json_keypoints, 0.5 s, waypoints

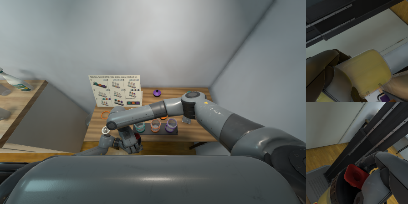R 243 117 1000, -2 1 -100, -91 -42 1, 95, tips 16 -18 120, 28 93 126, 6 95 126, -17 93 121. L 257 104 877, 47 -84 -26, 88 47 6, 67, tips 17 -2 125, 28 -94 126, 6 -76 125, -16 -82 121. Base. Head 0 58. Camera 120 0 1655, 53 0 -85, 0 -100 0
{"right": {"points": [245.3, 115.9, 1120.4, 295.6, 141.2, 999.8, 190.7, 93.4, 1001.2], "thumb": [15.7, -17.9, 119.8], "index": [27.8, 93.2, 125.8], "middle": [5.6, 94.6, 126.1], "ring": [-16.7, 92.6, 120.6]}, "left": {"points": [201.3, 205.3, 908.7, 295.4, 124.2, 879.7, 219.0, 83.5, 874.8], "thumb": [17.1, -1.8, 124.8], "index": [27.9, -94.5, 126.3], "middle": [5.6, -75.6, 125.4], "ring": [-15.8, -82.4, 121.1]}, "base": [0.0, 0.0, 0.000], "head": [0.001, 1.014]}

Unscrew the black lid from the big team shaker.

{"right": {"points": [245.6, 117.2, 1121.3, 298.7, 141.7, 1001.6, 192.3, 95.4, 1001.1], "thumb": [15.5, -19.8, 118.3], "index": [27.8, 94.3, 125.8], "middle": [5.6, 95.6, 126.0], "ring": [-16.7, 94.1, 120.6]}, "left": {"points": [199.9, 204.4, 909.4, 287.6, 120.0, 879.6, 224.2, 86.4, 874.9], "thumb": [15.5, -39.0, 123.9], "index": [28.9, -76.4, 128.3], "middle": [5.6, -57.5, 119.4], "ring": [-17.8, -79.8, 121.4]}, "base": [0.1, 0.0, 0.000]}
